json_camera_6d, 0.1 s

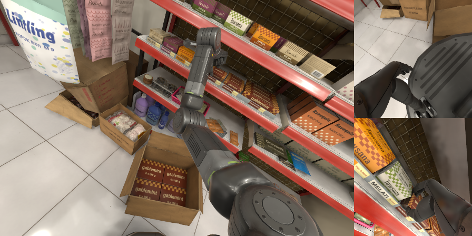R 189 -245 657, 19 60 78, 49 -75 45, 34, tips 16 24 124, 23 73 125, 6 72 125, -11 43 56, -22 42 51. L -312 620 352, 0 78 62, 51 54 -67, 96, tips 15 12 123, 21 -106 124, 4 -106 125, -13 -107 122, -28 -104 102. Base. Head -48 29. Camera 1047, 35 -63 -70
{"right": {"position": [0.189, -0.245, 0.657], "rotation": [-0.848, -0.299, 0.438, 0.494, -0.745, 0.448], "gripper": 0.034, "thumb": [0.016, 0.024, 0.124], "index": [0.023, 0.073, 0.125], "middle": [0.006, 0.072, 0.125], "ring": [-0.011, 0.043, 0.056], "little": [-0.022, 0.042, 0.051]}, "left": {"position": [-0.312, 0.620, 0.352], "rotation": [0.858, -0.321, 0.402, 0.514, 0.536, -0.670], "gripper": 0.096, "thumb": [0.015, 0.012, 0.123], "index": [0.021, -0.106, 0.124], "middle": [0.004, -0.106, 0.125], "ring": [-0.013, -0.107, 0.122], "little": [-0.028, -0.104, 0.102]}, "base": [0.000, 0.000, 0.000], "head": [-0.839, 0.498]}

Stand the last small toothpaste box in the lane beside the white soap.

{"right": {"position": [0.189, -0.244, 0.658], "rotation": [-0.847, -0.300, 0.438, 0.495, -0.745, 0.447], "gripper": 0.034, "thumb": [0.016, 0.023, 0.124], "index": [0.022, 0.074, 0.125], "middle": [0.006, 0.073, 0.125], "ring": [-0.010, 0.043, 0.056], "little": [-0.022, 0.042, 0.051]}, "left": {"position": [-0.312, 0.620, 0.352], "rotation": [0.858, -0.321, 0.401, 0.514, 0.536, -0.670], "gripper": 0.096, "thumb": [0.015, 0.012, 0.123], "index": [0.021, -0.106, 0.124], "middle": [0.004, -0.106, 0.125], "ring": [-0.013, -0.107, 0.122], "little": [-0.028, -0.104, 0.102]}, "base": [0.000, 0.000, -0.001], "head": [-0.839, 0.498]}
